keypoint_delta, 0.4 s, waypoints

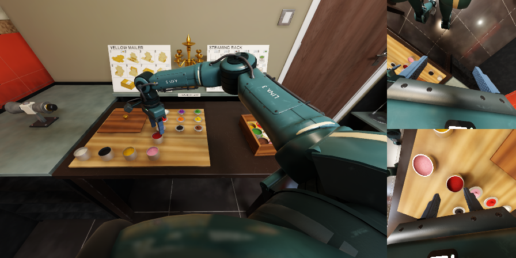R -163 388 439, 0 100 -1, -70 1 72, 57. L -320 67 2, 0 100 0, -87 0 -50, 110. Base. Head -30 42. Camera 486, 0 67 74, 100 0 0

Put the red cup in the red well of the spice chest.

R487524499497500502497499502 L500500500 B500500500 E501500
